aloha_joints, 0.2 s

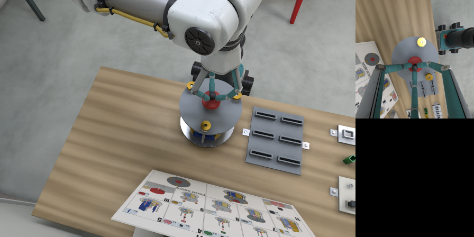R joints 102 22 -85 98 -82 97 116, 460 35 186, 1 0 -100, -79 62 0, 17, tips 0 -16 198, 13 7 198, -13 7 198. Torso joints 292. Camera 782 75 738, -37 -17 -91, -35 94 -3
[1.789, 0.377, -1.477, 1.718, -1.437, 1.692, 2.019, 0.10, 0.000, -0.016, 0.198, 0.013, 0.007, 0.198, -0.013, 0.007, 0.198, 0.292]

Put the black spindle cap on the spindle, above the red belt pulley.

[1.809, 0.374, -1.462, 1.706, -1.415, 1.713, 2.016, 0.16, 0.000, -0.020, 0.200, 0.018, 0.011, 0.200, -0.017, 0.010, 0.199, 0.292]
